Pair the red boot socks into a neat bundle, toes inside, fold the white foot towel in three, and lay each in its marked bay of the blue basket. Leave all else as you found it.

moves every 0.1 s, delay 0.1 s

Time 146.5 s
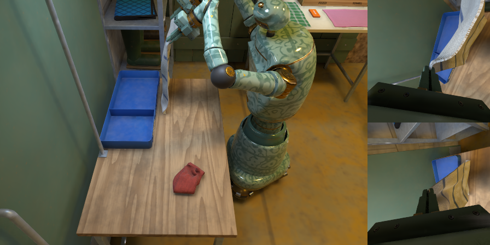C547 R494650564427569501569573498003e568621627 L492648508427568502568573498003e543647446

R550545501500500479500 L550545500501500478500
R548546501500500479500 L549546500500500479500
R548547501501500479500 L549547500500500479500
R546547500501501479500 L547547500500500479500
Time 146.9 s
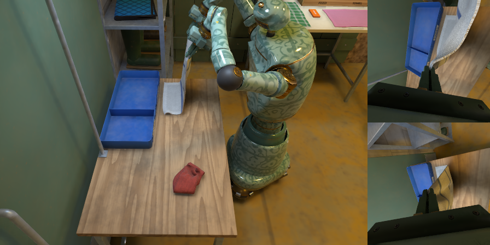C547 R515669564450586500586550498003e568624631 L513667508449586501586551498003e547644439

R544547500500500479500 L544548500500500479500e496514496
R542548501500500479500 L542548501500500479500e492520497
R541549501500500479500 L541549501500500479500e492525496
R540550500500500480500 L540550500500500479500e491530498
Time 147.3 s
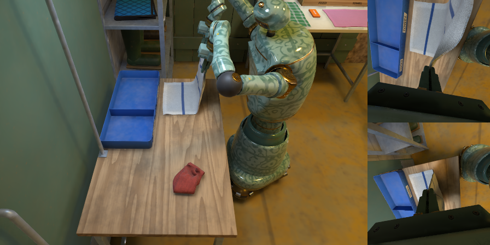C547 R533689563477597500597523498003e563631633 L532688507477597501597523498003e546650436

R538548500500500481500 L538549500500500480500
R533544500500500482500 L533544501500500482500
R528539500500500484500 L528539501500500485500
R520530500500500488500 L520530500501500489500
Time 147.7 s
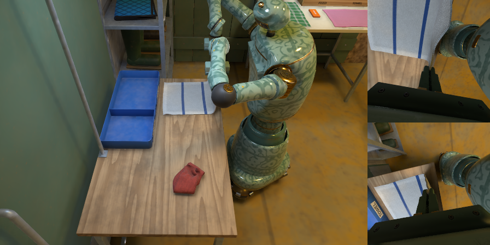C547 R547708563502600500600498498003e555643633 L546707507502600500600498498003e542663436

R513519500500500493500 L513520500501500493500
R507509500 L507509500500500496500
R502502500499500499500
hold
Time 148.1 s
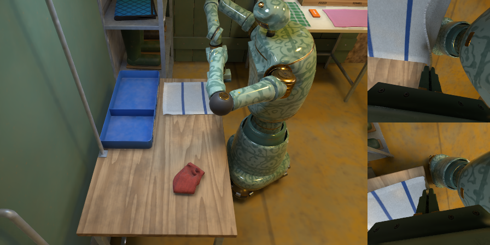C547 R555720563517599500599483498003e551650633 L554719507517599500599483498003e542671435

hold
hold
hold
hold
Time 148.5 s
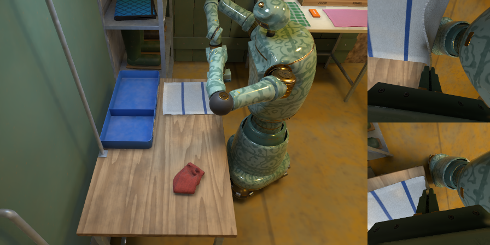C547 R555720563517599499599483498003e551650633 L554719507517599500599483498003e542671435

hold
R501500500
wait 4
R493503500500500497500 L494504499500500498500
R484507500500500495500 L485508499500499495500
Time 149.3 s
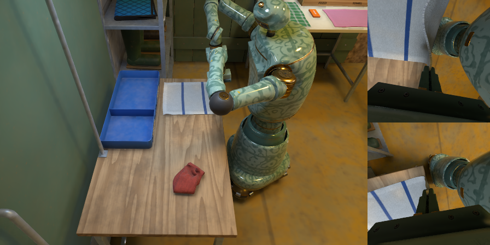C547 R555720563517599499599483498003e551650633 L554719507517599500599483498003e542671435

R473513499500499493500 L474513498500499493500
R466517498500499491500 L467518497500499491500e498521503
R463521498500499490500 L464523497500499490500
R463524499500499490500 L465525497500499490500
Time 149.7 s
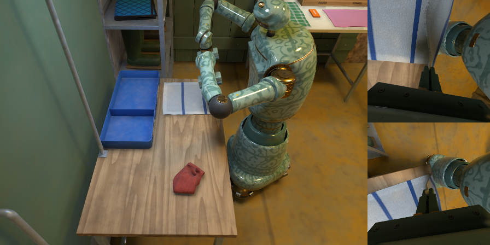C547 R544726563527596499596473499003e548655631 L544724506527596500596473499003e541677436

R465527499500499490500 L466527497500499491500
R466528499500499490500 L468529497500499491500
R470526499500499491500 L472527497500499492500
R475523499500500492500 L476523498501500493500
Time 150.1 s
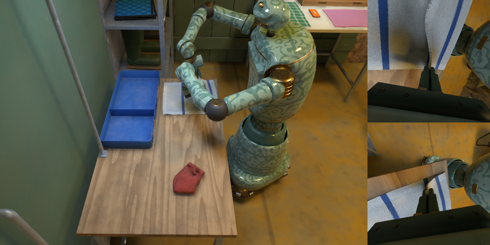C547 R530736563540592500592460500003e541663622 L530734506540591500591460500003e539685441

R483517499500500495500 L483516499500500495500
R490510499500500497510 L490510500500500497510
R496505499501500499509 L496504500
R498501500501500500515 L498501500500500500516
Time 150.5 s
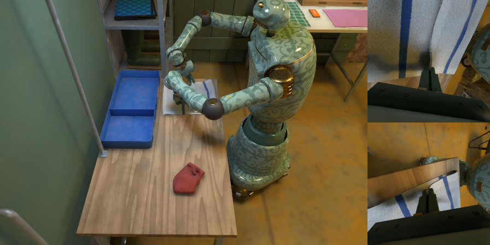C547 R520745563550587500587450501008e537670614 L521744505550587500587450501008e537690448

R499499500
R498499500 L499499500
R494498500 L494498500500500501500
R489496499500500502500 L488496500500500502500
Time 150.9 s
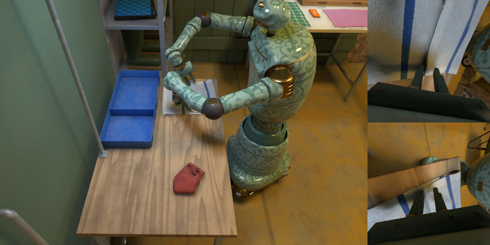C547 R519745563550587500587450500023e537670612 L520744505550586500586450501024e537690449

R481494499499500504500 L481493500500500504500
R475491499499500506509 L475490499500500506508
R473486499500500510500 L473486499499500510500
R473482499500500515514 L472482499499500516507
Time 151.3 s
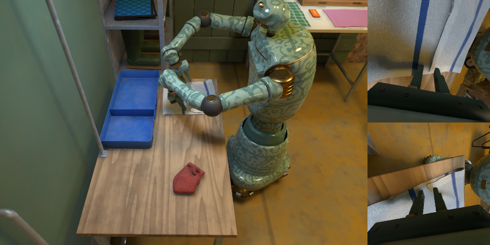C547 R511743563546589500589454501025e536669609 L512741505546589501589454500032e536688452

R472482499499500519500 L472482499500500519500
R469485499499500520500 L469484499500500520500e501498496
R464490498499500519500 L463489499499500519500e500502502
R460495498499500518500 L460495499499500518500
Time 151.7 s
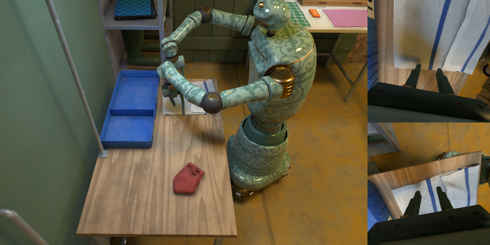C547 R499736563522598500598478501039e538663611 L499734505522598501598478501039e535685451

R467499499500500514500 L467498499499500514500
R477500499500500509500 L477500499500500509500
R489500499500500505500 L489500500500500505500
R497499500
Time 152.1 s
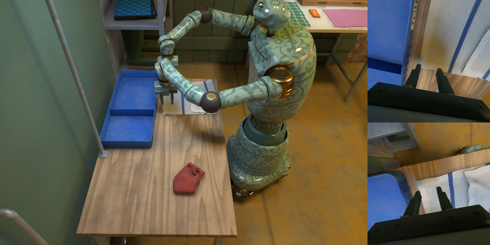C547 R484734563502600500600498501039e537663609 L485733505502600500600498501039e535686454

hold
hold
hold
hold
R499506501500500499500 L500506500500500499500
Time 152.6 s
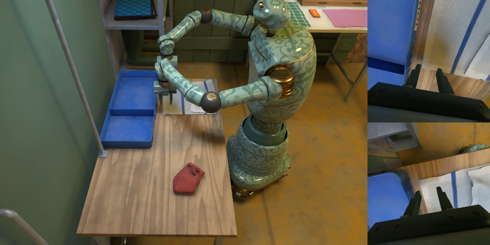C547 R483734563500600500600500501039e537663609 L484733505500600500600500501039e535686454

R498513501500499498500 L499513499500499498500
R496521501500499496500 L498521498500499497500
R495525501500498496500 L499525497500499496500
R496525501500498497500 L499524497500499497500
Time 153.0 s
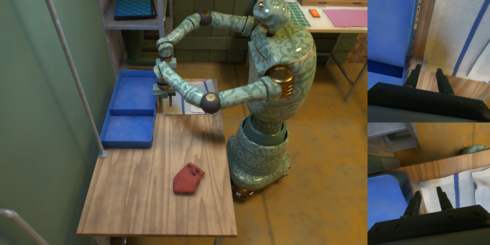C547 R482740563503600500600497502039e536667606 L483738505503600500600497502039e535689456

R498522501500499498500 L500521499500499498500
R499516501500500499500 L500515499
R501510500500500500490 L501510500500500500490
R503509500500500501500 L502505500500500501500
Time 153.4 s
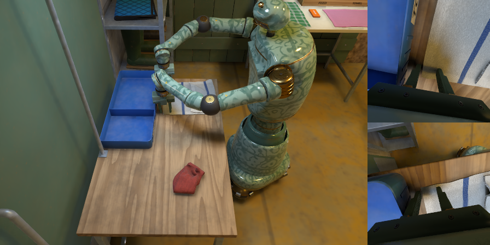C547 R481748564507600500600493503038e535673602 L483748504507600500600493503039e535694458

R506508500500500501490 L504505500500500502490
R508508500500500501490 L506505500500500502500
R507508501500500501490 L506506500500500502490
R508508501500500501500 L507506500500500502500
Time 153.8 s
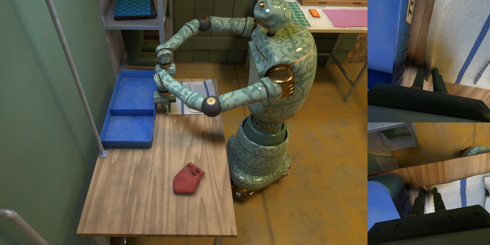C547 R482748564504600500600496503020e535672605 L484747504504600501600496503020e536694456

R507508501500500502495 L506506500499500502495
R508508501500500502495 L507506500499500502495
R507508501500500502500e501498507 L506506500
Re501499504 L505506500500500501500
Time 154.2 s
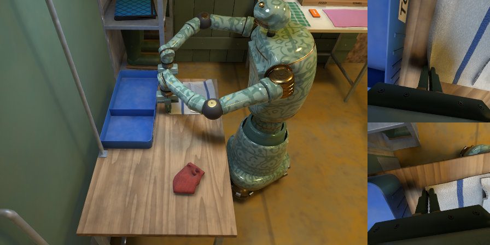C547 R484748564501600500600499504005e536671608 L487747504501600500600499503005e537695452

hold
R503509501500500499490
hold
R504507501 L502505500
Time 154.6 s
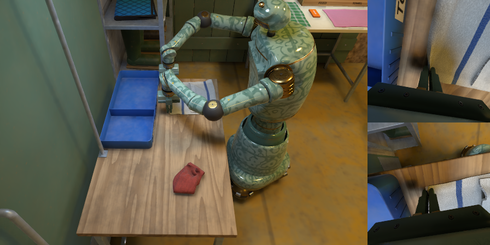C547 R485748564499600500600501504004e536670609 L488747504499600500600501503005e537695451

R507502501 L505500500
R511494501501500501500 L510492500
R516481501 L516479500499500501500
R522468501500500502500 L521468500499500502500
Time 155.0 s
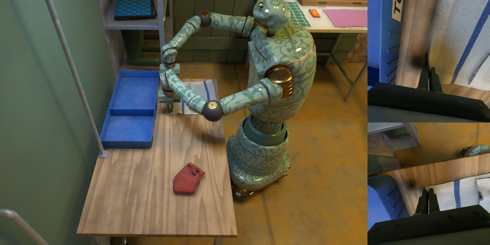C547 R487747564499600500600501504004e537668611 L489746504499600500600500503005e538694450

R528465501500500503500 L528465501499500503500
R533468502501500504500 L533467501499500503500
R539471501501500505500 L539470500498500504500
R543475501501500506500 L544476500498500505500
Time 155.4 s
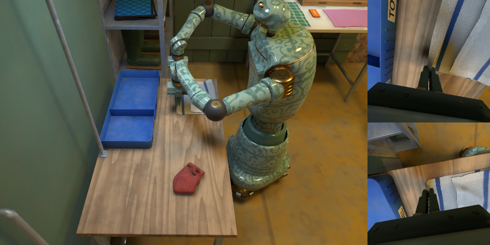C547 R499734564495600501600505503004e542657620 L501732504494600499600506503005e539686442

R545486502501500507500 L546486501498500506500
R544498502501500507500 L544498501498500506500
R542512502501500508500 L542512501498501507500e504504493
R540521501501500508500 L540521500498501507500
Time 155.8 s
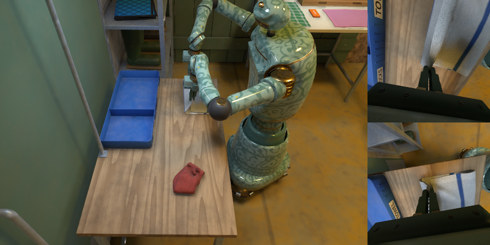C547 R517728564485599502599515504004e548650627 L519726504484599496599516503005e541678435

R536523500501500507500 L537524500499500507500
R532522501500500506500 L533522500499500506500
R526519501500500505500 L527519501499501505500
R522517501500500504500 L523517501499501504500
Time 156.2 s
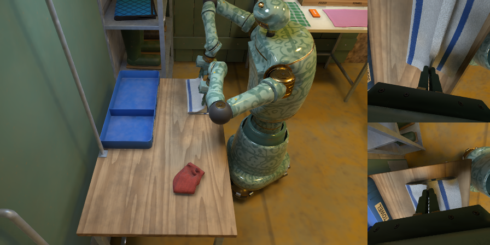C547 R533737564474597503597526504004e546652627 L535736504474596495596526502005e542683435

R517513500500500503500e494504488 L517513500499500503500
R511508500500500503510e496502491 L511508500499500502510
R506503500500500502509 L507504500499500501508
R504501500500500500512 L504501500500500500513
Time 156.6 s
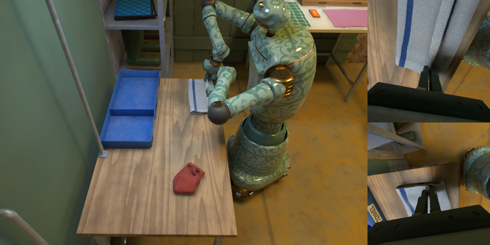C547 R540743564469595504595531504014e544655623 L542742504469595494595531501013e541686437

R502500500 L502500500
R502499500 L502499500500500499500
R507497501501500496500 L508497501500500496500
R512494501501500491519 L512494501500499491533
